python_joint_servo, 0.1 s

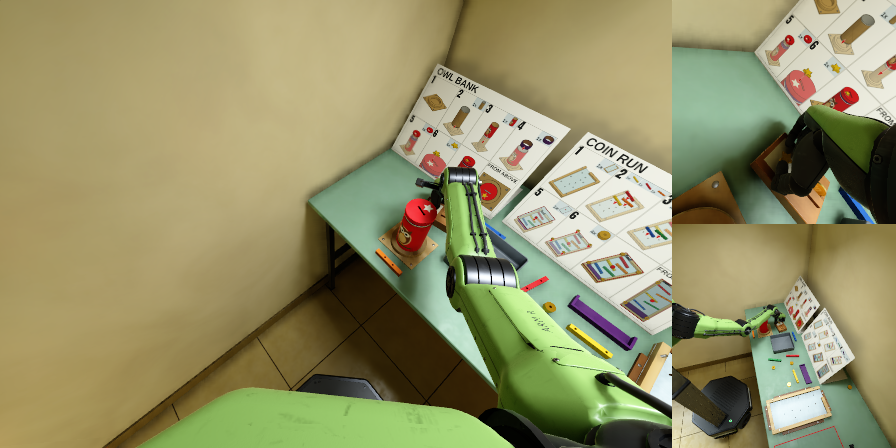R joints 41 7 43 -54 13, 678 -238 28, -10 6 -99, 96 -27 -11, 14, tips 17 27 106, 17 67 107, 6 43 74, -10 40 66. Torso joints 759. Base. Camera 121 6 722, 56 5 -83, 9 -100 0
arm.servo_j([0.722, 0.118, 0.751, -0.951, 0.233])
arm.gripper.move(0.014)
arm.move_thumb(0.017, 0.027, 0.106)
arm.move_index(0.017, 0.067, 0.107)
arm.move_middle(0.006, 0.043, 0.074)
arm.move_ring(-0.010, 0.040, 0.066)
torso.move(0.759)
base.move(0.000, 0.000, 0.000)

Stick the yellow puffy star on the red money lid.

arm.servo_j([0.724, 0.118, 0.742, -0.945, 0.233])
arm.gripper.move(0.011)
arm.move_thumb(0.018, 0.030, 0.106)
arm.move_index(0.017, 0.065, 0.108)
arm.move_middle(0.006, 0.044, 0.073)
